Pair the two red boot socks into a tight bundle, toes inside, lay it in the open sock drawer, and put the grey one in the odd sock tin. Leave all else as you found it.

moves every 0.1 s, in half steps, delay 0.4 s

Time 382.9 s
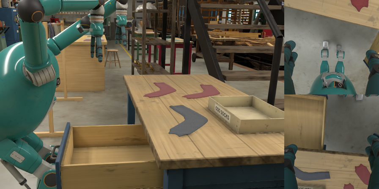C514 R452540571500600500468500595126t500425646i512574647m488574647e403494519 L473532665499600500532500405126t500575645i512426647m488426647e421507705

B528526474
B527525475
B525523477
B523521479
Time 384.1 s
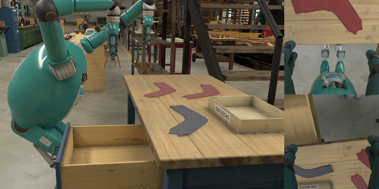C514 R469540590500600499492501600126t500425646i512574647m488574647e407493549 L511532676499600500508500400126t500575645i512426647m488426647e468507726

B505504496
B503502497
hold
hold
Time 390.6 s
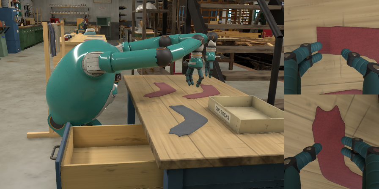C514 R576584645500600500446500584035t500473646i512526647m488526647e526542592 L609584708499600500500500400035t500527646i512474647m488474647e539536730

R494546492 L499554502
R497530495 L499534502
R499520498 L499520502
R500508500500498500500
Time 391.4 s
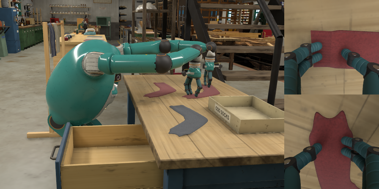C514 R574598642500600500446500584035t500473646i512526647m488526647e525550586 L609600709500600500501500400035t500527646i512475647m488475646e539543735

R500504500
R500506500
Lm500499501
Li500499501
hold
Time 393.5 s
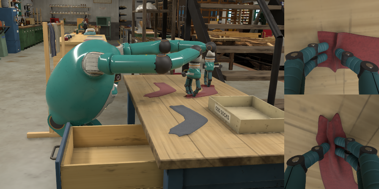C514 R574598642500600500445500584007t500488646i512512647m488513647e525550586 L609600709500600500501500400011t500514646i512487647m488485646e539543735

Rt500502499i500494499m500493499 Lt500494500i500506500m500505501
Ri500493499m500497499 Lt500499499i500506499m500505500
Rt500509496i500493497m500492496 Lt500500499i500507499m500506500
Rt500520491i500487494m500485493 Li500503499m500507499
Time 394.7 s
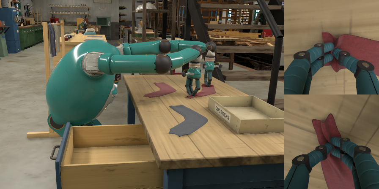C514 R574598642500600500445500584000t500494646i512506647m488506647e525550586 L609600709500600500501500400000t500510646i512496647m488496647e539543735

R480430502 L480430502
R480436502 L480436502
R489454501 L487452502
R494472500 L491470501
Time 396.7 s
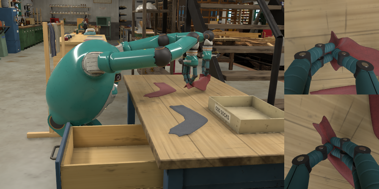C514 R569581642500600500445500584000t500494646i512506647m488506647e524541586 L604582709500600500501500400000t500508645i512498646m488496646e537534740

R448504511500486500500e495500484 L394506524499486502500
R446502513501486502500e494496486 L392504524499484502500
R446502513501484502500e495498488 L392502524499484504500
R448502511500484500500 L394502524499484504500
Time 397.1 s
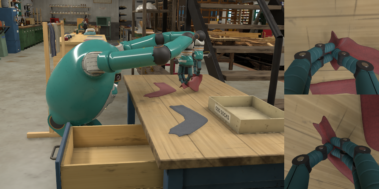C514 R563581644501600500440500580000t500494646i512506647m488506647e523539583 L591583712501600501507501400000t500508645i512498646m488496646e531532755

R448506511499486502500 L397506523499486502500e440492559
R446510513499488502500 L401510522499488502500e443492549
R444518512500492500500 L411518519499490502500
R445528510500496500500 L424528516499494502500
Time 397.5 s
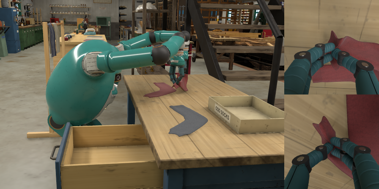C514 R550582647501600500430500572000t500494646i512506647m488506647e522539580 L566584718500600501519500402000t500508645i512498646m488496646e519530772

R446534511501498502500 L438534512
R450536512 L445536510
R464532514 L456532507
R482526519 L471526506
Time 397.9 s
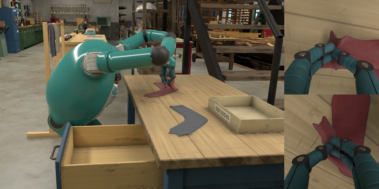C514 R538585650501600500425501566000t500494646i512506647m488506647e522540578 L545587722501600500527500404000t500508645i512498646m488496646e507529784

R501520523 L484518504499500502500
R516514524 L495514503
R518510522 L500512500
R514506517 L500508500
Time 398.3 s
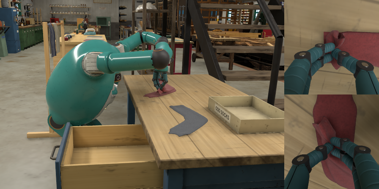C514 R529592652500600500425500566000t500494646i512506647m488506647e522543578 L535593724501600500528500404000t500508645i512498646m488496646e500531789

R508504509
hold
R502500501
hold
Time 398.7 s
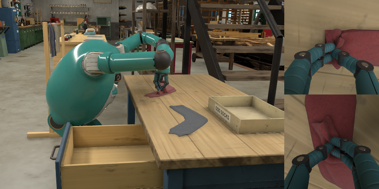C514 R532596658500600500425500566000t500494646i512505647m488506647e524545583 L533597724500600500528500404000t500508645i512498646m488496646e499532790

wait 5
Rt500524485i500482490m500482490 Lt500478487i500516491m500516491
Rt500507494i500497496m500497496 Lt500493495i500501497m500501497
Rt500486499i500514499m500514499 Lt500512499i500483500m500485500
Rt500479500i500520500m500520500 Lt500519500i500481500m500479500
Rt500477501i500521501m500521501 Lt500522501i500476501m500478501
Rt500487501i500512501m500512501 Lt500512501i500486501m500488501
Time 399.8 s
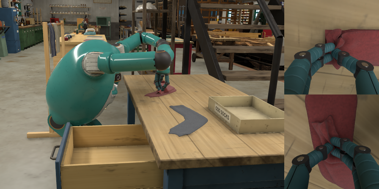C514 R532596658500600500425500566000t500494646i512506647m488506647e525545584 L533597724500600500528500404000t500508645i512498646m488496646e499532790

Rt500496500i500504500m500504500 Lt500503500i500494500m500496500
hold
R501478498t500501500 L501478498t500499500
R500438494500502500500 L500438494500502500500
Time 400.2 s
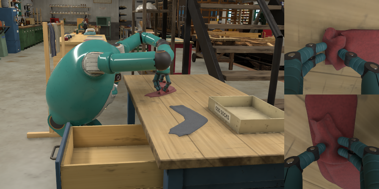C514 R532596658500600500425500566022t500480645i512519646m488519646e525545584 L533597724500600500528500404021t500521645i512483646m488481646e499532790

R499422477499508498500 L498424480500508500500
R500436452499516496500 L493440462498514501500
R499462429501524496500 L490464443498522501500e537478467
R498482410501532496500 L489484428498528501500
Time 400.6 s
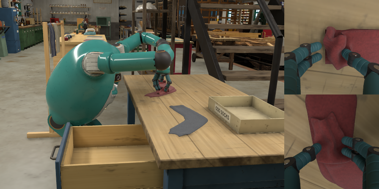C514 R533594658500600500425500566037t500472646i512526647m488526647e525544584 L533595724500600500528500404036t500527645i512474646m488474646e499532790

R498494397499536496500 L485494418496532501500
R499494395499538496500 L486498416496532501500
R498494397499538496500 L486498416495532503500
R498494397499536496500 L486498416493532502500e549486436
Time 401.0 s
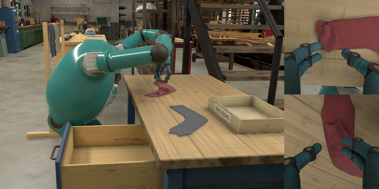C514 R532580649503600501433501574036t500473646i512526647m488526647e520537576 L532582716500600499517499402036t500527645i512474646m488474646e504528786

R498494397500536494500 L486498416494532500500
R498494397500536494500 L485496418496532501500
R498494397499536496500 L485498418496532501500
R500494398499536496500e413488448 L488498417494532500500
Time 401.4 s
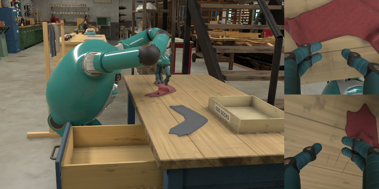C514 R532579626507600500457503590036t500473646i512526647m488526647e508536556 L529581698498600496493496400036t500527645i512474646m488474646e517526773

R500494398500538494500 L488498417493532502500
R498494397500538494500 L486496416495532503500
R500494398500536494500 L484498416496532501500e523496419
R501494402500534494500 L485500418496530499500
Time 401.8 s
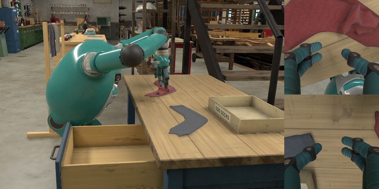C514 R531578603511599498483504598036t500473646i512526647m488526647e490536540 L526581679496600493469492405036t500527645i512474646m488474646e527524757

R498496418499528496500 L484508428501524496500
R499496443499520498500 L480516442507518492500
R500498466499512498500 L480520456510512488500
L485520474510504488500
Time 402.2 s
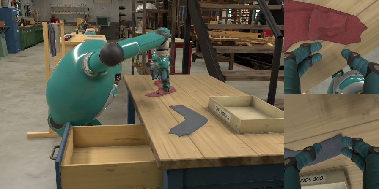C514 R531576580514599495512503599036t500473646i512526647m488526647e471534532 L523580660492599491447489416036t500527645i512474646m488474646e534524739

R501500498500502500500 L491514489507500492500
hold
hold
hold
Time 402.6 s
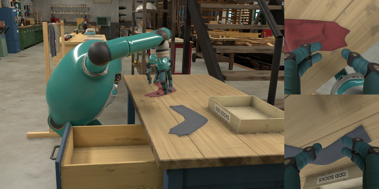C514 R531575566516598493528503596036t500473646i512526647m488526647e461533529 L519583647497600497434495425036t500527645i512474646m488474646e535523722

hold
L506534500
L513566498
L513568498e511532493
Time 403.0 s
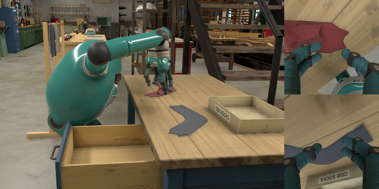C514 R531575566516598492529503596036t500473646i512526647m488526647e461533529 L518585645500600500434500425036t500527645i512474646m488474646e535522718

L509552499
L502532499500500500500
L500518500
L500512500m500500501
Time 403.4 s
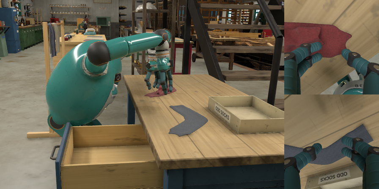C514 R531575566516598492529503596036t500473646i512526647m488526647e461533529 L519592645500600500434500425036t500527645i512474646m488474646e536527717

Lt500498500i500501500m500500501
Lt500495499i500503500m500503500
Lt500492498i500505499m500505500
hold
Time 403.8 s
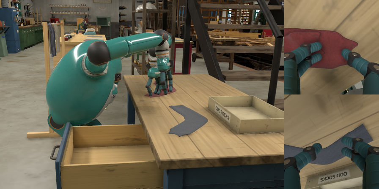C514 R531575566516598492529503596036t500473646i512526647m488526647e461532529 L521599645501600500434501425036t500527645i512474646m488474645e537530716

Lt500497500i500503500
Lt500501501m500501501
Li500500501
Lt500502501
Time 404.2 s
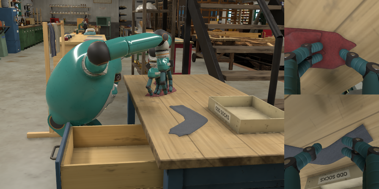C514 R531575566516598492529503596036t500473646i512526647m488526647e461532529 L521599645501600501434501424028t500522644i512477645m488476645e537530716

Lt500499500i500502500m500502501
Lt500490497i500509498m500509499
Lt500481492i500516495m500516496
Lt500479490i500518494m500518495
Lt500484493i500515496m500515496
Lt500490496i500510497m500510497
L505498504497500503500t500492498i500510497m500508498
L519480520488500511500t500492497i500511497m500507499
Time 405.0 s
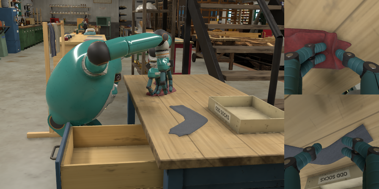C514 R531575566516598492529503596036t500473646i512526647m488526647e461532529 L521600645501600501434501425010t500512642i512485644m488484643e537530716

L531464535480500519500t500491496i500512496
L537456543475500522500t500490495i500512495m500508497
L537458543475500522500t500490496i500509497m500510496
L538464541477500522500i500508497
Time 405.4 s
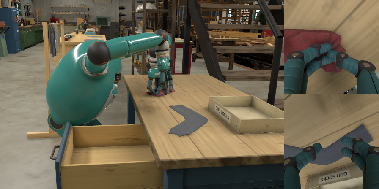C514 R531575566516598492529503596036t500473646i512526647m488526647e461532529 L521600645500600500434500425000t500501637i512493642m488497640e538531717

L538476541477500520500t500510507i500494505m500495504
L523490526486500512500t500508507i500497504m500497504
Lt500506506m500499503
Lt500504504m500502502
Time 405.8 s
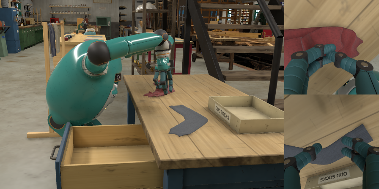C514 R531575566516598492529503596036t500473646i512526647m488526647e461532529 L527593652487598485436480426000t500499638i512499641m488497642e537534738

Lt500499500i500503499m500503499
L487496488509500492500t500505501i500498500m500499499
L471490470517500484500t500517502i500487501m500489500
L463488457523500480500t500526503i500477501m500485500
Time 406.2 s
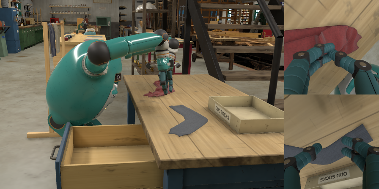C514 R531575566516598492529503596036t500473646i512526647m488526647e461532529 L533588659476593472439463430000t500501642i512497645m488494646e535539749

L461488457525500478500i500479501m500481501
L464490460523500480500t500514500i500485500
L469490465520500481500t500506500i500493500m500492500
L477492474517500486500i500497500
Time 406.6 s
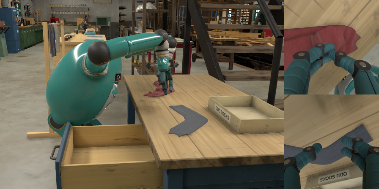C514 R531575566516598492529503596036t500473646i512526647m488526647e461532529 L531588657479595476438468429000t500501642i512497646m488494646e536535743

L485494481511500491500t500500501
L492498491
L497500497t500499500
hold
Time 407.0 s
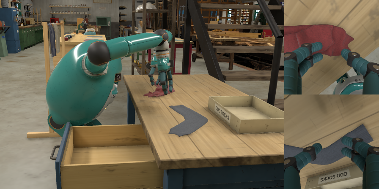C514 R531575566516598492529503596036t500473646i512526647m488526647e461532529 L523585647496600495434494425035t500527645i512474647m488475647e536526724

hold
L501518502501500498500t500502500i500498500m500498500
L503538505503500497500t500510500i500490500m500490500
L500546506t500510500i500491500e504512495
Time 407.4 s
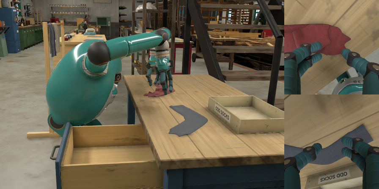C514 R531575566516598492529503596036t500473646i512526647m488526647e461532529 L520584645500600500434500425036t500527646i512474647m488474647e535523718

L500544506502500499500e504512499
L501540504
L501536502502500499500
L499528502
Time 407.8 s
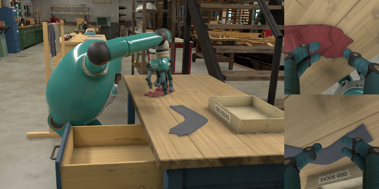C514 R531575566516598492529503596036t500473646i512526647m488526647e461532529 L521590645501600501434502425046t500532646i512469647m488469647e536525717

L500520500
hold
Li500499500
L499506502500500500500
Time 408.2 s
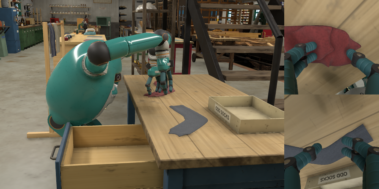C514 R531575566516598492529503596036t500473646i512526647m488526647e461532529 L521598646502600503434504425055t500537646i512465647m488464647e537528716

Lt500501500
hold
Lt500496500i500504500m500504500
Lt500495500i500505500m500505500
hold
